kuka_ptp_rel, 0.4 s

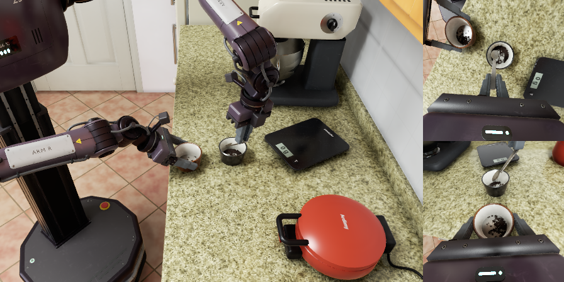R joints 51 10 -92 87 -12 -34 -115, 453 225 35, 43 66 -62, 84 -54 0, 83. L joints 102 33 -124 61 -75 28 101, 578 308 120, -12 -5 -99, 27 96 -9, 11. Torso joints 829. Camera 962 -299 762, -46 57 -68, 77 64 2

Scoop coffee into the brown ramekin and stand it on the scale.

R: PTP_REL {A1 0.00, A2 0.06, A3 0.00, A4 0.03, A5 0.01, A6 0.05, A7 0.00}
R: GRIP(70.0)
L: PTP_REL {A1 -2.79, A2 6.07, A3 2.42, A4 6.45, A5 6.73, A6 -4.40, A7 -0.15}
L: GRIP(0.2)
